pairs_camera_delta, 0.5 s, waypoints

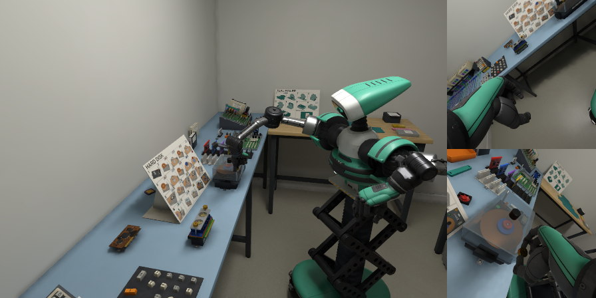R 70 111 1494, 3 93 37, 28 -37 89, 8, tips 18 31 106, 18 62 107, 6 45 63, -10 43 56, -22 42 51. L 448 216 890, 3 93 37, 97 6 -24, 21, tips 15 -22 125, 15 -72 126, 7 -43 74, -10 -40 66, -21 -39 60. Base. Camera 762, -2 -93 -37

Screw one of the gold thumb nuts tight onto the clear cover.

R: position x=+1 y=+1 z=+0 rotation rx=-1.4 ry=-36.9 rz=-14.1 grip=+4 thumb thumb_x=-1 thumb_y=-3 thumb_z=+1 index index_x=+0 index_y=+4 index_z=+0 middle middle_x=+0 middle_y=+0 middle_z=-1 ring ring_x=+0 ring_y=+0 ring_z=-1 little little_x=+0 little_y=+0 little_z=+1 | L: position x=+0 y=+0 z=+0 rotation rx=-0.1 ry=-0.8 rz=-0.3 grip=+1 thumb thumb_x=+0 thumb_y=+0 thumb_z=+0 index index_x=+0 index_y=+0 index_z=+0 middle middle_x=+0 middle_y=+0 middle_z=+0 ring ring_x=+0 ring_y=+0 ring_z=+0 little little_x=+0 little_y=+0 little_z=+0
